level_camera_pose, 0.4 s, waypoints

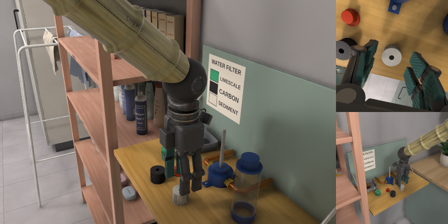R 32 417 553, 0 100 1, 45 0 -89, 58. Camera 482, 0 42 91, 100 0 0
R508604388500600501545500411058

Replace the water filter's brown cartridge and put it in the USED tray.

R507611388
